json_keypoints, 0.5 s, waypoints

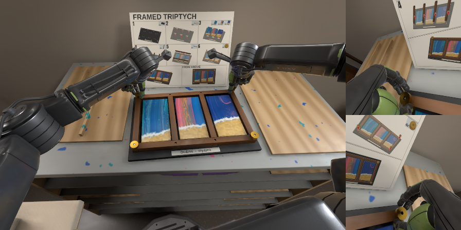R 529 -398 52, -1 0 -100, 69 -73 -1, 24, tips 15 27 124, 24 67 125, 7 67 125, -10 40 65, -21 39 59. L 599 -18 53, 1 -1 -100, -88 -47 0, 23, tips 15 -28 124, 24 -67 125, 7 -67 125, -10 -40 65, -21 -39 59. Base. Head -16 50. Camera 98 -23 494, 62 -17 -77, -27 -96 0
{"right": {"points": [530.4, -398.2, 171.5, 514.0, -382.1, 51.7, 544.3, -414.3, 51.3], "thumb": [15.4, 27.4, 124.1], "index": [23.5, 66.7, 125.1], "middle": [6.5, 66.6, 124.9], "ring": [-10.1, 40.5, 65.4], "little": [-21.5, 38.9, 58.6]}, "left": {"points": [598.2, -16.4, 173.1, 580.0, -27.9, 53.0, 618.4, -7.4, 53.1], "thumb": [15.1, -28.1, 123.7], "index": [24.0, -66.5, 124.9], "middle": [6.7, -66.7, 124.7], "ring": [-10.0, -40.2, 65.3], "little": [-21.1, -39.1, 58.9]}, "base": [0.0, 0.0, 0.000], "head": [-0.272, 0.871]}

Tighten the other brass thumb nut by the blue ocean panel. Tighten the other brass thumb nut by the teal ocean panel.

{"right": {"points": [530.0, -398.1, 171.5, 520.7, -381.4, 51.6, 537.6, -415.1, 51.5], "thumb": [15.4, 33.1, 123.3], "index": [23.3, 63.6, 124.8], "middle": [6.3, 62.7, 124.8], "ring": [-10.2, 40.2, 65.2], "little": [-21.1, 39.0, 59.1]}, "left": {"points": [598.6, -17.7, 173.1, 581.5, -20.8, 53.0, 617.0, -14.6, 53.2], "thumb": [15.3, -33.8, 123.2], "index": [23.1, -62.1, 124.8], "middle": [5.8, -62.6, 124.5], "ring": [-10.3, -40.1, 64.9], "little": [-20.6, -39.1, 59.5]}, "head": [-0.270, 0.871]}
